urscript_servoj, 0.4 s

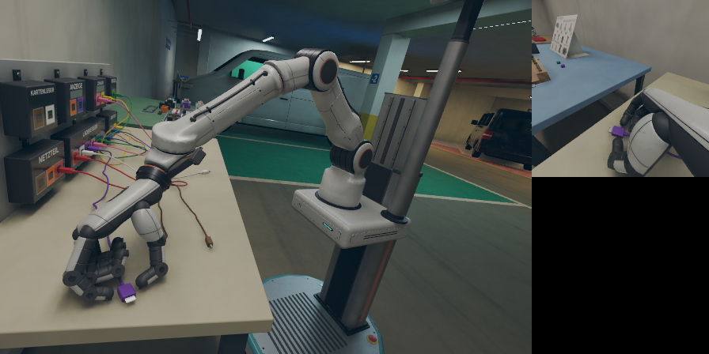R joints -9 43 82 -106 -36 145, 777 278 849, -12 51 -85, 97 23 0, 17, tips 24 39 155, 25 93 157, 8 61 105, -14 58 94, -31 56 85. Torso joints 448. Base. Camera 808 677 1210, -50 -81 -31, -86 47 18
servoj([-0.1566, 0.7564, 1.4347, -1.8559, -0.6252, 2.5348])
rq_move(224)
set_thumb([0.024, 0.039, 0.155])
set_index([0.025, 0.093, 0.157])
set_middle([0.008, 0.061, 0.105])
set_ring([-0.014, 0.058, 0.094])
set_little([-0.031, 0.056, 0.085])
set_torso([0.448])
set_base([0.000, 0.000, 0.0000])

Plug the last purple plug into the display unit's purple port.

servoj([-0.1559, 0.7664, 1.4377, -1.8359, -0.6174, 2.5084])
rq_move(233)
set_thumb([0.024, 0.046, 0.154])
set_index([0.025, 0.089, 0.156])
set_middle([0.008, 0.061, 0.106])
set_little([-0.030, 0.056, 0.085])
set_base([0.000, 0.000, 0.0002])
